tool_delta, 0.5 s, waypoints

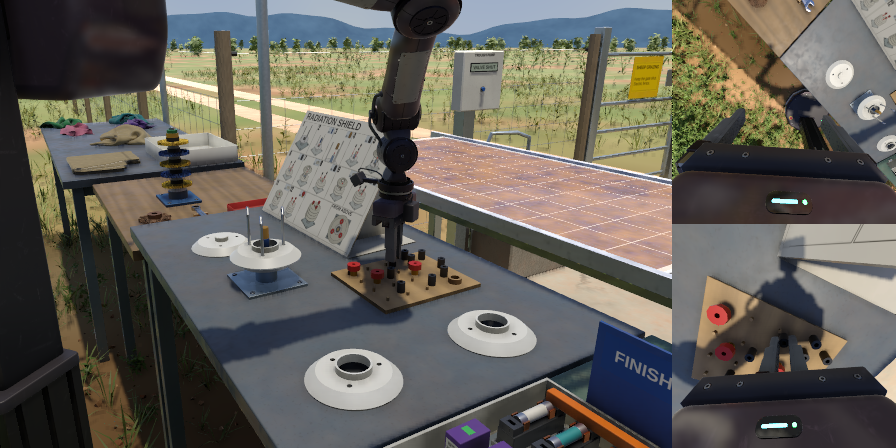R 115 405 1024, 0 100 0, 50 0 87, 13. L -527 -4 1223, 0 100 0, 94 0 -34, 110. Base. Camera 440, 0 32 95, 100 0 0

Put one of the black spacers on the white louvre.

R516487449500500500487 L500501500
